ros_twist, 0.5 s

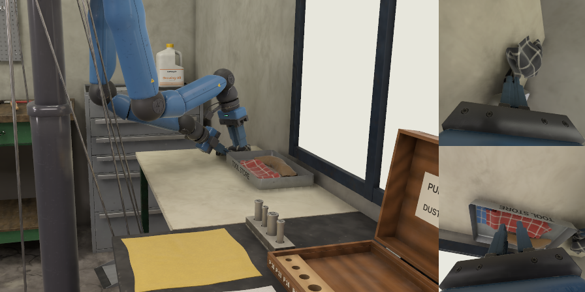R 485 -10 932, 28 0 -96, -40 91 -12, 22. L 513 264 835, 77 28 -57, 54 20 82, 2. Base. Camera -31 -1522 1289, 27 93 -23, 96 -28 1

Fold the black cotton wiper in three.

right_twist: {linear: {x: -0.006, y: -0.006, z: 0.007}, angular: {x: -0.03, y: -0.03, z: 0.12}}
right_gripper: {position: 0.022}
left_twist: {linear: {x: -0.010, y: 0.001, z: 0.020}, angular: {x: -0.01, y: 0.04, z: -0.03}}
left_gripper: {position: 0.000}
cmd_vel: {linear: {x: 0.000, y: 0.000}, angular: {z: 0.000}}
